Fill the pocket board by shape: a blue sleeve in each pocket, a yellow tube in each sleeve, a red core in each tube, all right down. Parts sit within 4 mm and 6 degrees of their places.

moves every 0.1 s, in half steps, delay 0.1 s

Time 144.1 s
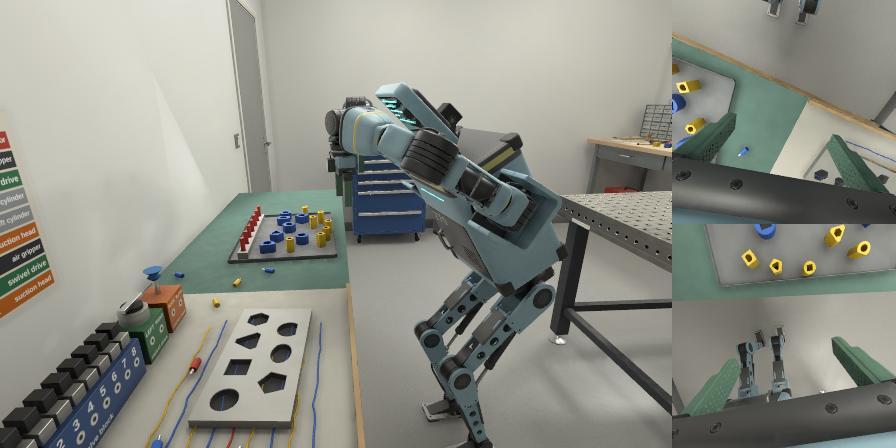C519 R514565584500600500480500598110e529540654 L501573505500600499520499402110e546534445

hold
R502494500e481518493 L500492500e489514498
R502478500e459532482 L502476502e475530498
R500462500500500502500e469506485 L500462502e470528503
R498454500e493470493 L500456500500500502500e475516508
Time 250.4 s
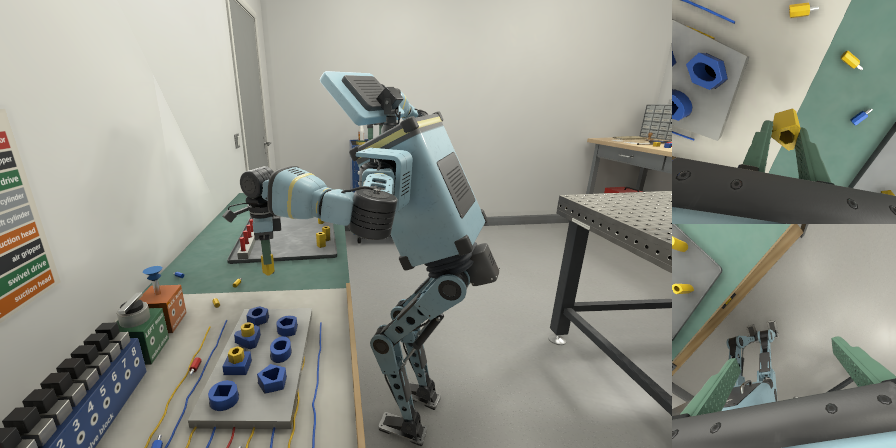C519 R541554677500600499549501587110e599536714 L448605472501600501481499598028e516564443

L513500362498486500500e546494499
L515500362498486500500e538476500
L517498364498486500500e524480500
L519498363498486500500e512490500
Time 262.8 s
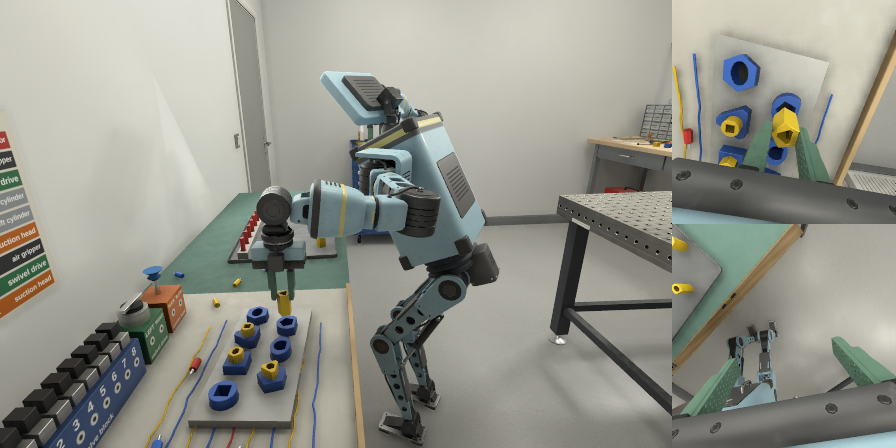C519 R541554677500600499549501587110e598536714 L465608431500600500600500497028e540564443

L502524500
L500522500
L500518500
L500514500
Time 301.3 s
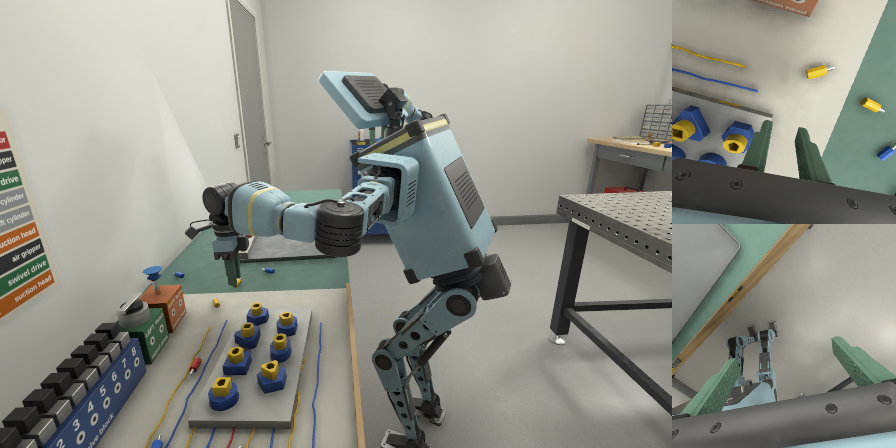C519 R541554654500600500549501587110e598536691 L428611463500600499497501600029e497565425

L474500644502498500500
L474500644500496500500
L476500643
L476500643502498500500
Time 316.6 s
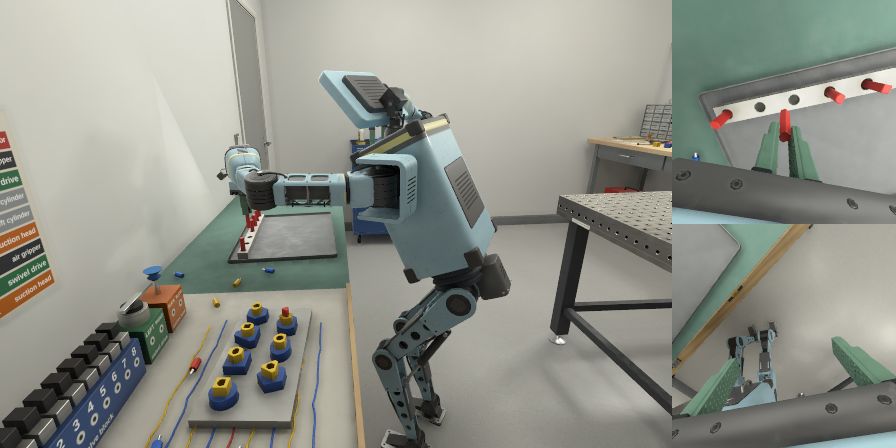C519 R541554655500600499549501587110e598536691 L412601571500600499538501593013e442563506

L536496369500504498500
L539500362
L541502360500504498500
L541502360500504498500
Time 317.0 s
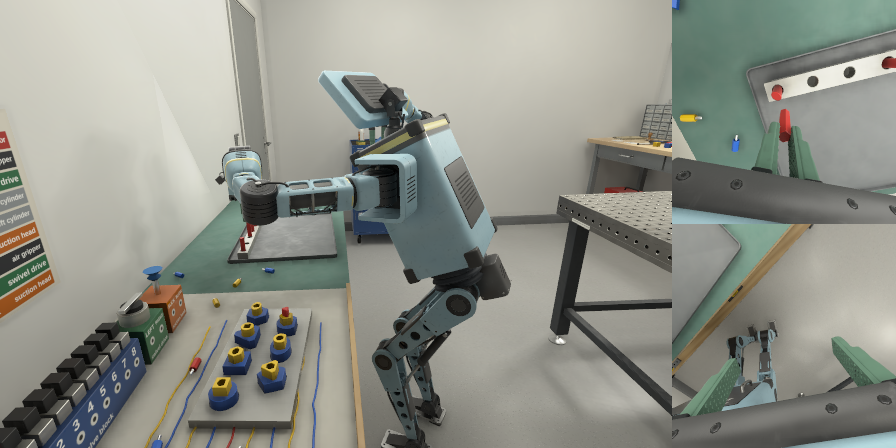C519 R541554654500600499549501587110e598536691 L419600544500600499540501592013e446565479

L540502358500504498500
L541500360
L540500358500504498500
L539500360
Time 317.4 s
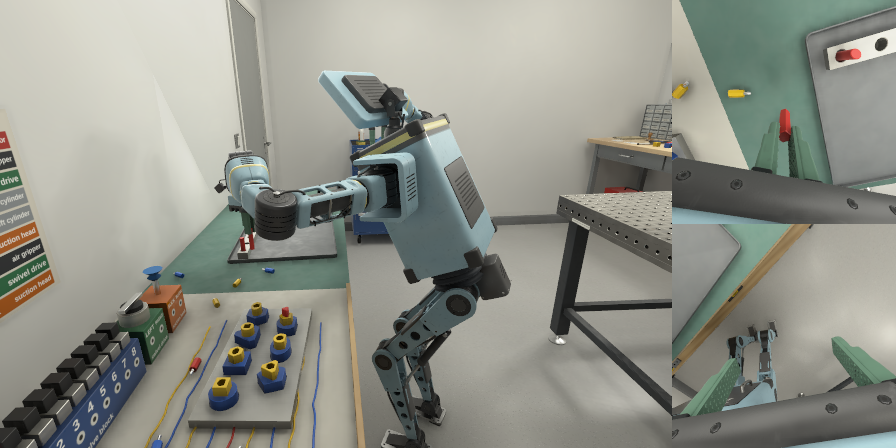C519 R541554654500600499549501587110e598536691 L428600514500600500542500591013e461565451

L539500360500504500500
L539500360498504500500e619486419
L539500360498504500500e619490435
L539500360e621496446
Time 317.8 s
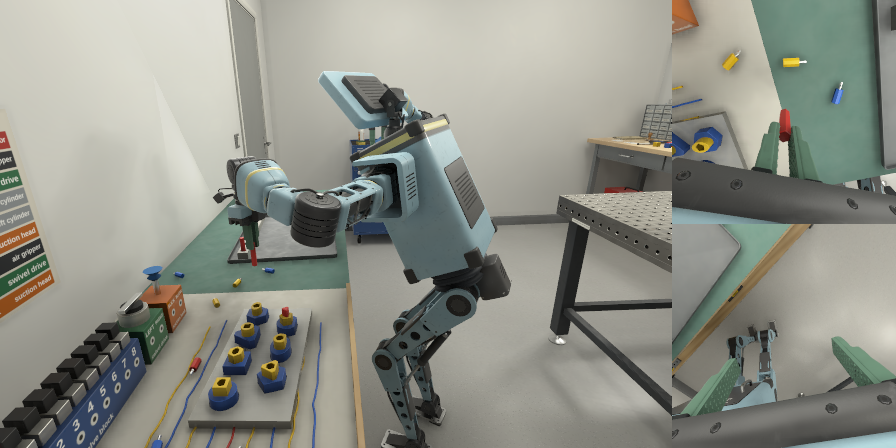C519 R541554654500600499549501587110e598536691 L437600483500600499545500589013e485561431

L539498360500504500500e619496459
L539500360e607498473
L539500360500504498500e604486482
L539500362e592474492
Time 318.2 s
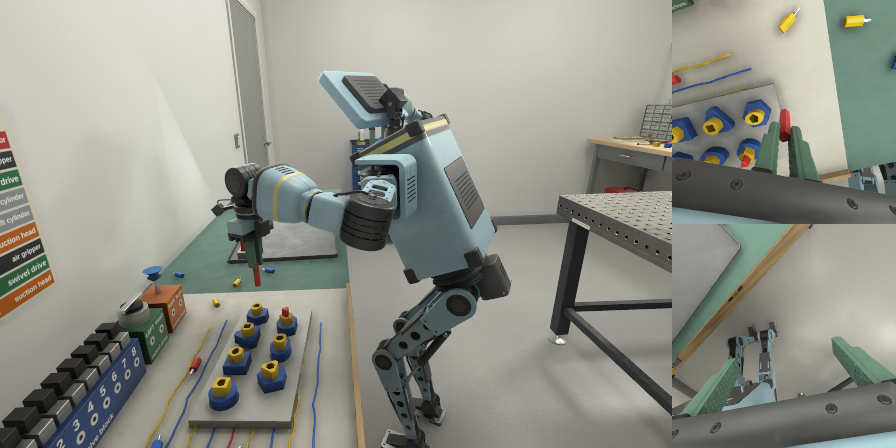C519 R541554654500600499549501587110e598536691 L445600453500600500547500588013e511561421

L539500362498504500500e581478497
L539498360e565494500
L539498360498504500500e549502500
L539500360498504500500e533500501
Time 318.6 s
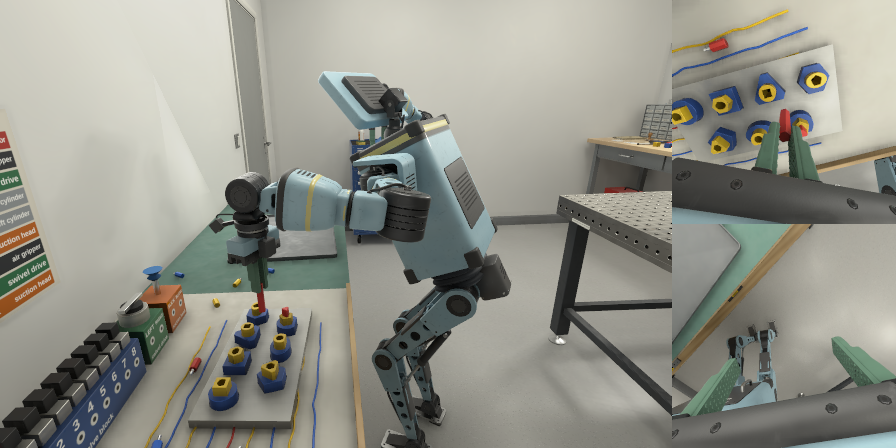C519 R541554654500600499549501587110e598536691 L454599423501600501550499587013e529557420

L535502365498504500500e518498501
L532500384e508498501
L525500405498502500500e498496500
L517500439e494498499
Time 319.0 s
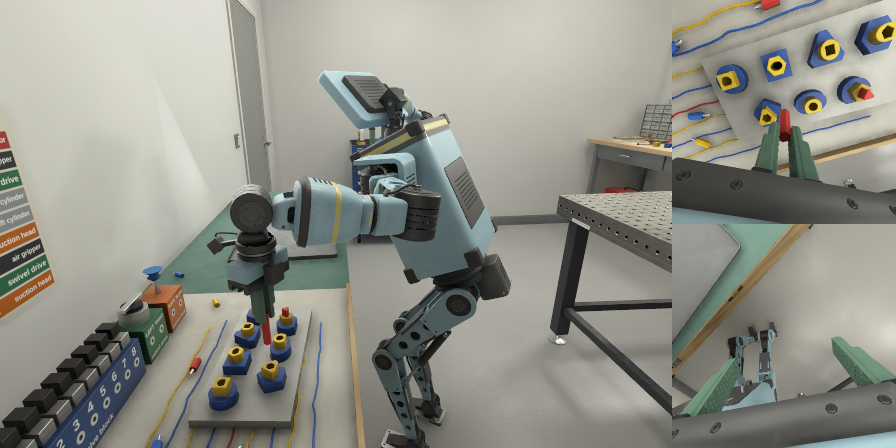C519 R541554654500600499549501587110e598536691 L462599396500600501551499586013e534557421

L507500470498502500500
hold
L498500498
hold
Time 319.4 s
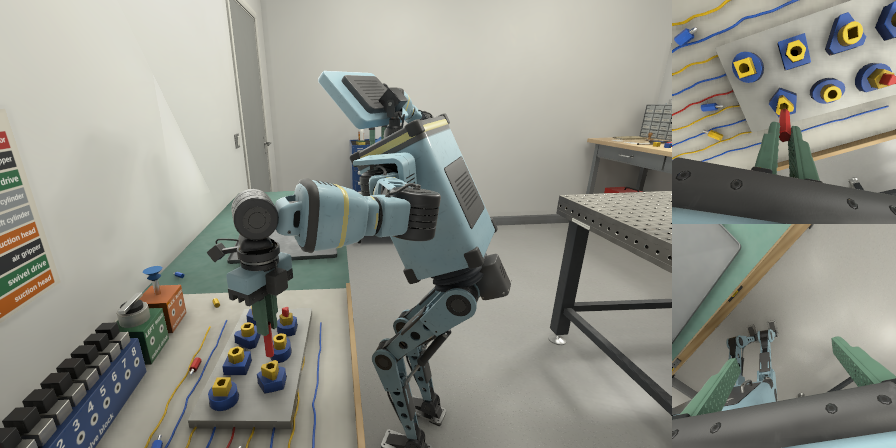C519 R541554654500600499549501587110e598536691 L464600390500600500552500585013e534557421

hold
L498510500
L498520500
L498524500498502500500
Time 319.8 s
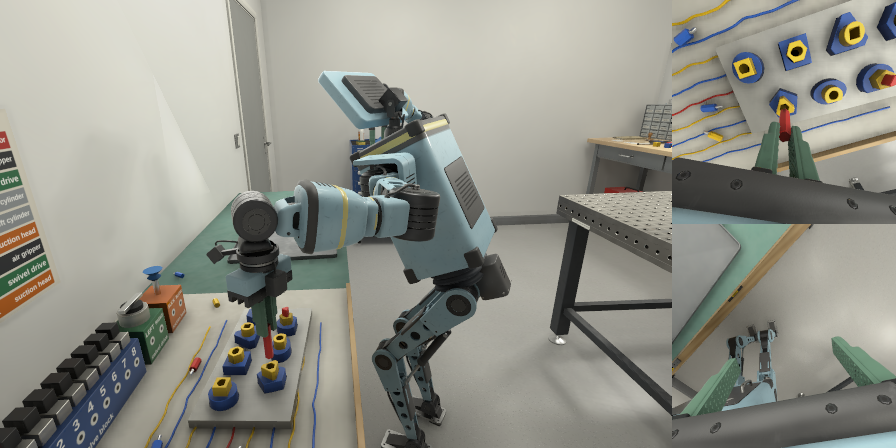C519 R541554654500600499549501587110e598536691 L464601390500600500552500585013e533557421

L498522500
L500518500
L500514500
L500518500
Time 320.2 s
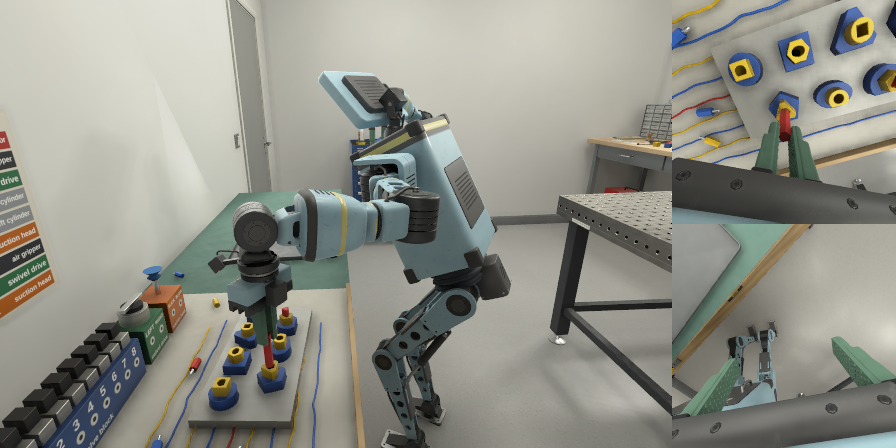C519 R541554654500600499549501587110e598536691 L464605390500600499553501585013e534558421

L500524500
L500532500e502514500
L500538500e502518500
L500538500e502516500
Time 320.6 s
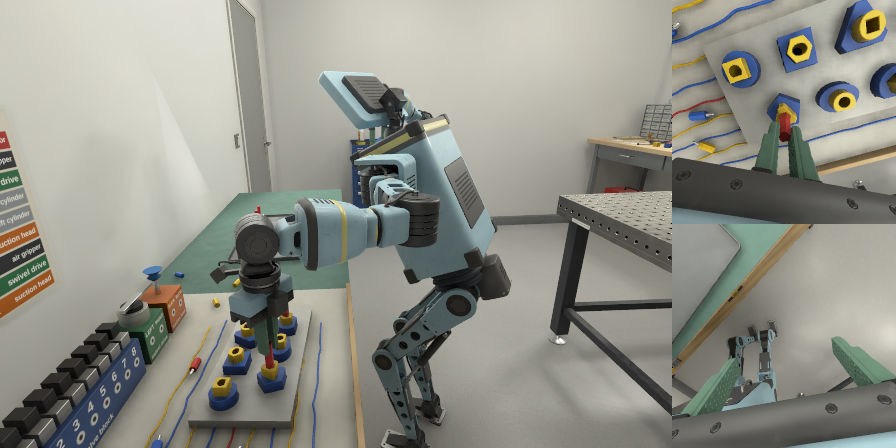C519 R541554654500600499549501587110e598536691 L464611390500600499553501585013e534560421

L500534500e502512500
L500528500
L500520500
hold
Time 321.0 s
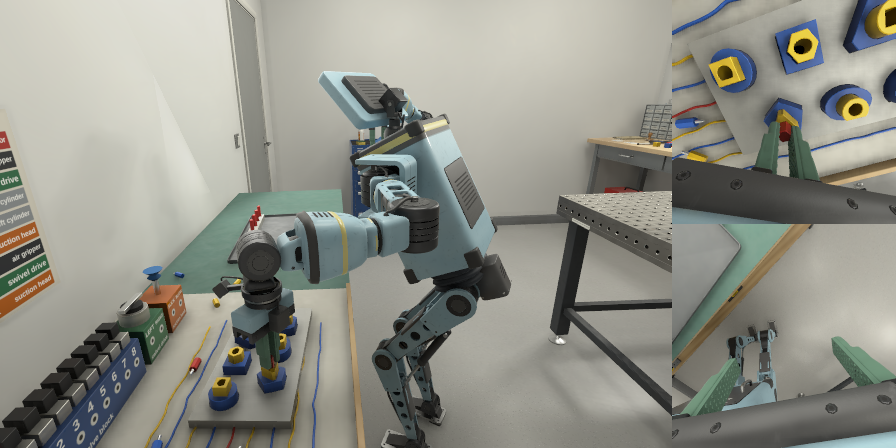C519 R541554654500600499549501587110e598536691 L464618390500600499553501585013e534563420

hold
L500504500
hold
L500504500500500500511
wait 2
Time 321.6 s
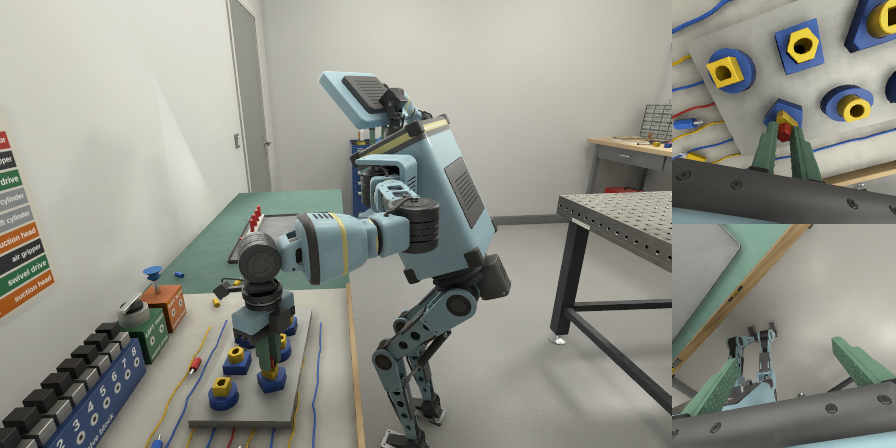C519 R541554654500600499549501587110e598536691 L464619390500600499553501585023e534563420

hold
L502496500
L500480500
L498466502500500500503
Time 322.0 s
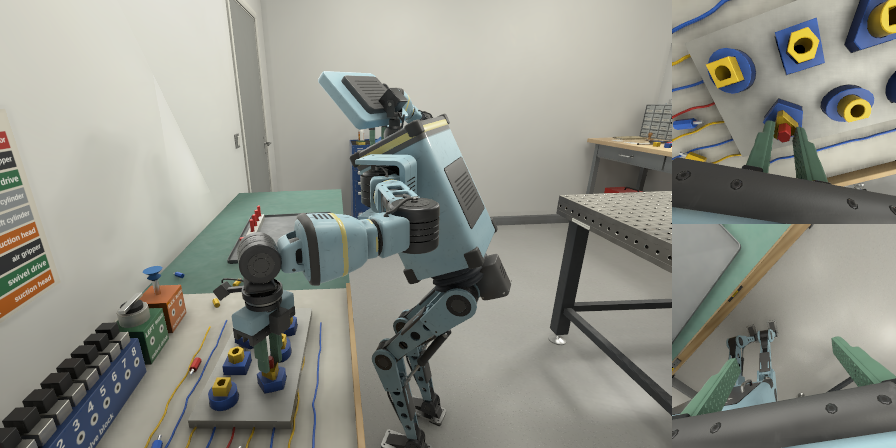C519 R541554654500600499549501587110e598536691 L464618390500600499553501585024e534563421

L496462513500498500500
L492468528502494500500
L481482558502486500500e500500500
L470494590500480500500e494504499
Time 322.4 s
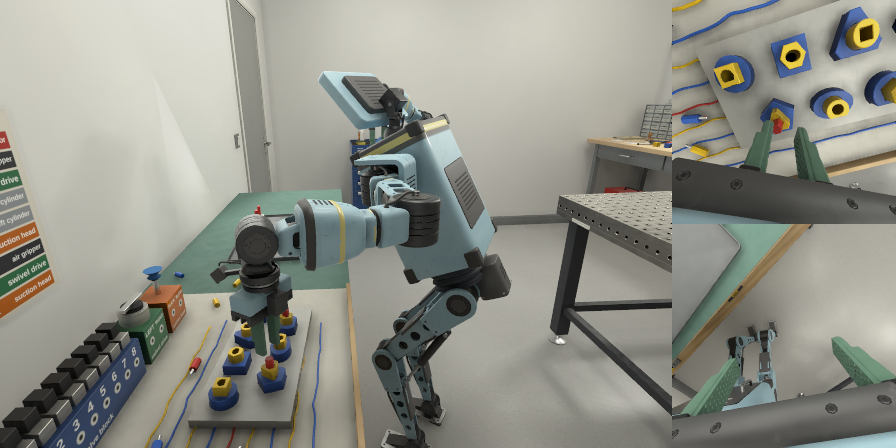C519 R541554654500600499549501587110e598536691 L462611394500600500550500587027e534560421

L461500613500474500500e486502498
L457500628502470500500e473500498
L455500637502468500500e461498498
L455500637502468500500e447502498
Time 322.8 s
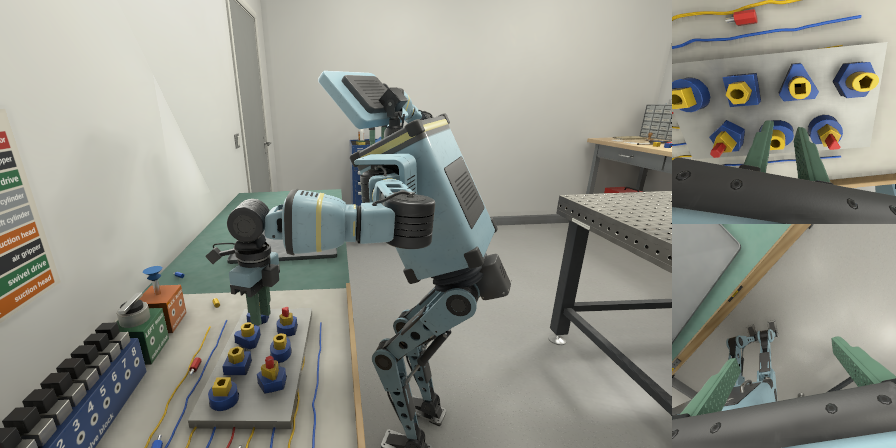C519 R541554654500600499549501587110e598536691 L454611419500600499532501595027e531560420

L454500635502468500500e433504500
L454502635500468500500e424504504
L457502636500468500500
L457500636502468500500
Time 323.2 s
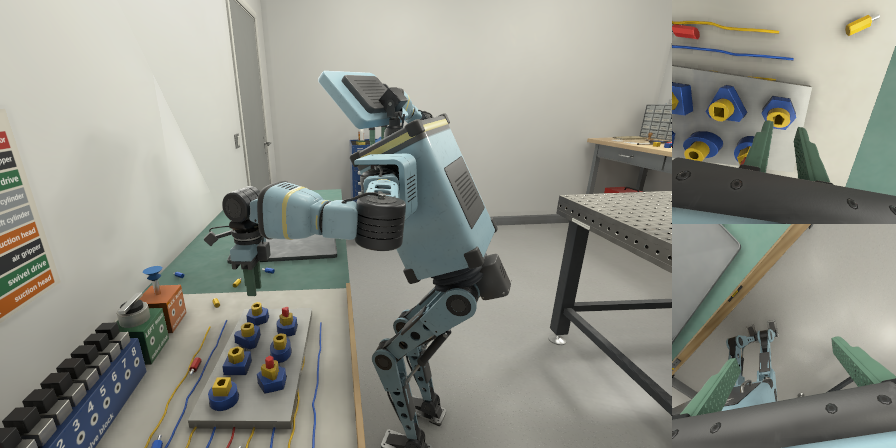C519 R541554654500600499549501587110e598536691 L444611448500600499509501600027e517561420

L456500634502470500500
L456502634502470500500
L455500637502468500500
L455500637500468500500
